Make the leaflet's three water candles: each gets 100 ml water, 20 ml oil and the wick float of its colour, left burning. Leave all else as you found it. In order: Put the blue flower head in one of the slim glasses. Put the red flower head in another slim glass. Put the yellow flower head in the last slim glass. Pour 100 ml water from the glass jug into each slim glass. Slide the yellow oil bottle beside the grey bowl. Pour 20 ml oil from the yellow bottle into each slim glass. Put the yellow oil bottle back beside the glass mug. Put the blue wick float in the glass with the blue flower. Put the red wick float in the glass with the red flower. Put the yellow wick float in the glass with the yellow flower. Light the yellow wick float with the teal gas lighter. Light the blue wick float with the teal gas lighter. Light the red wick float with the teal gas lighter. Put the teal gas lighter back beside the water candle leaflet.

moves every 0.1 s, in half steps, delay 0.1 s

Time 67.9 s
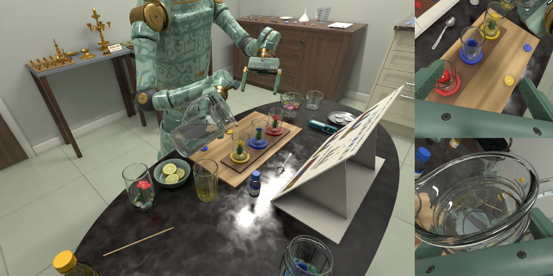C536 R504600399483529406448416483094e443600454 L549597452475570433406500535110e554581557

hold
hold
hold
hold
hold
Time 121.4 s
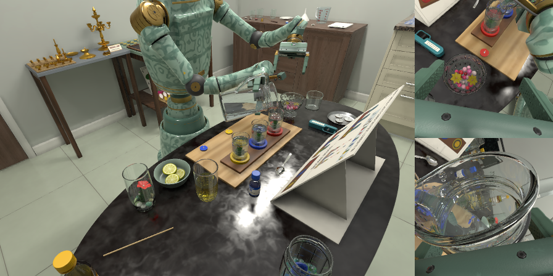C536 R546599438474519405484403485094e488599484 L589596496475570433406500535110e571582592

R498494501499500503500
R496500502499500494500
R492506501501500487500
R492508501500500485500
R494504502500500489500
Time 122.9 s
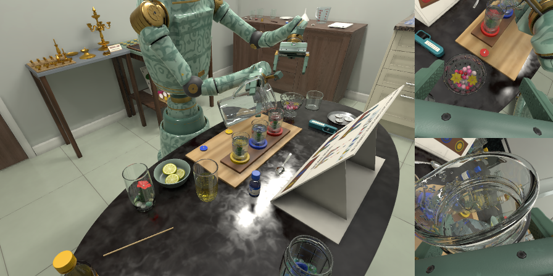C536 R544602437477523405471406485094e485601484 L589596496475570433406500535110e571582592

hold
hold
hold
hold
hold
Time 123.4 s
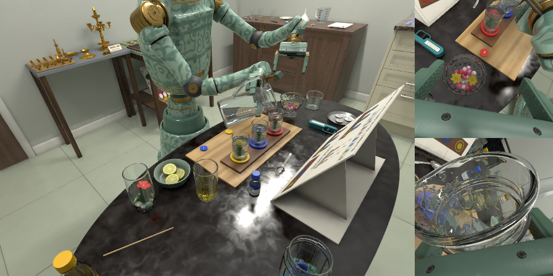C536 R544602437477523405471406485094e485601484 L589596496475570433406500535110e571582592

hold
hold
hold
hold
hold
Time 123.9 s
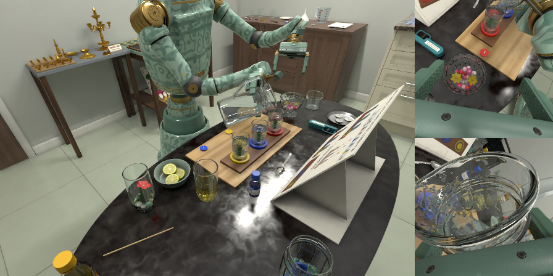C536 R544602437477523405471406485094e485601484 L589596496475570433406500535110e571582592

hold
hold
hold
hold
hold
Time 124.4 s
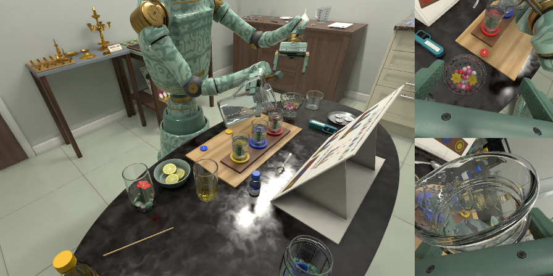C536 R544602437477523405471406485094e485601484 L589596496475570433406500535110e571582592

hold
hold
hold
hold
hold
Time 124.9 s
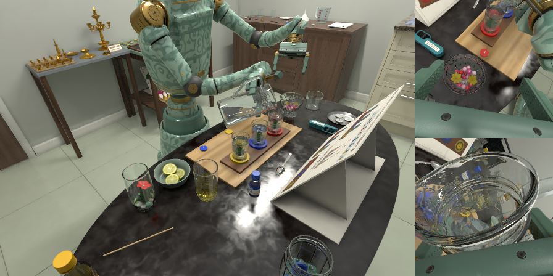C536 R544602437477523405471406485094e485601484 L589596496475570433406500535110e571582592

hold
hold
hold
hold
hold
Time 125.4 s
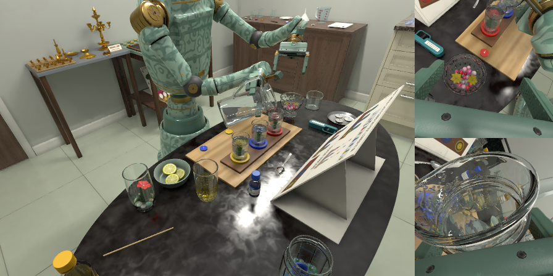C536 R544602437477523405471406485094e485601484 L589596496475570433406500535110e571582592

hold
hold
hold
hold
hold
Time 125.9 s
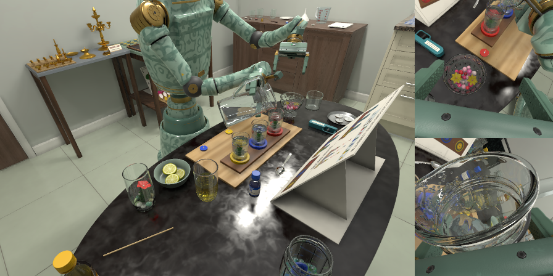C536 R544602437477523405471406485094e485601484 L589596496475570433406500535110e571582592

hold
hold
hold
hold
hold
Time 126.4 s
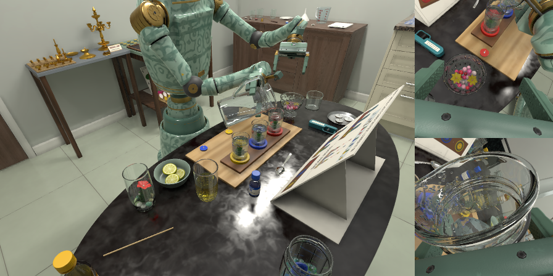C536 R544602437477523405471406485094e485601484 L589596496475570433406500535110e571582592

hold
hold
hold
hold
hold
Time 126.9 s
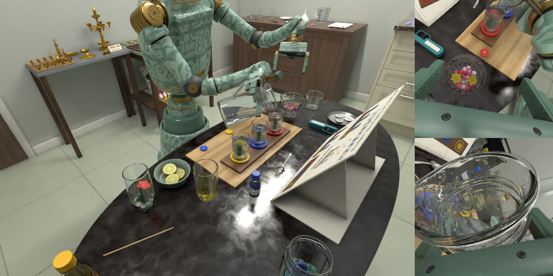C536 R544602437477523405471406485094e485601484 L589596496475570433406500535110e571582592

hold
hold
hold
hold
hold
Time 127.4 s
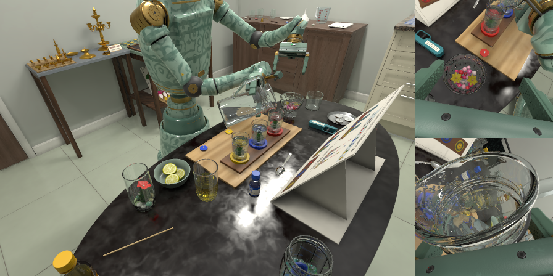C536 R544602437477523405471406485094e485601484 L589596496475570433406500535110e571582592

hold
hold
hold
hold
hold
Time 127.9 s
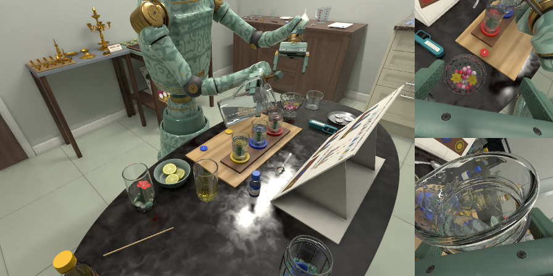C536 R544602437477523405471406485094e485601484 L589596496475570433406500535110e571582592

hold
hold
hold
hold
hold
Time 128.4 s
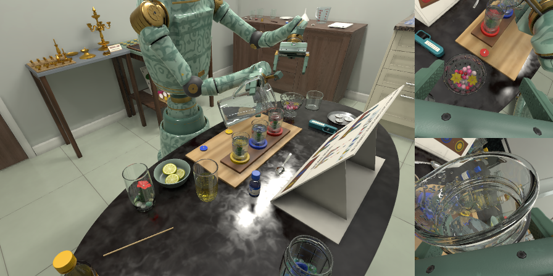C536 R544602437477523405471406485094e485601484 L589596496475570433406500535110e571582592

hold
hold
hold
hold
hold
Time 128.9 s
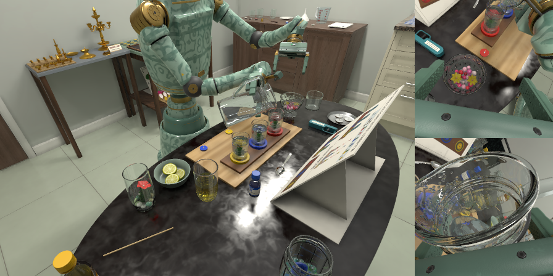C536 R544602437477523405471406485094e485601484 L589596496475570433406500535110e571582592

hold
hold
hold
hold
hold
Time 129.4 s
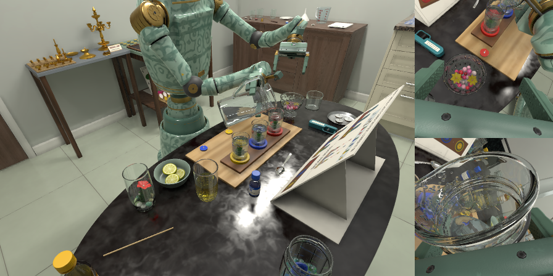C536 R544602437477523405471406485094e485601484 L589596496475570433406500535110e571582592

hold
hold
hold
hold
hold
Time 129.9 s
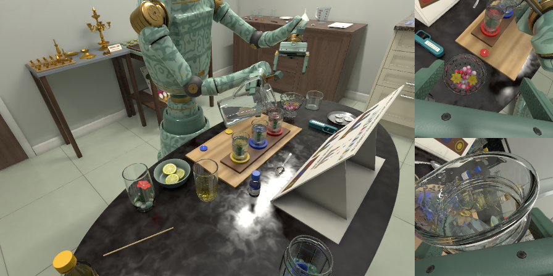C536 R544602437477523405471406485094e485601484 L589596496475570433406500535110e571582592

hold
hold
hold
hold
hold
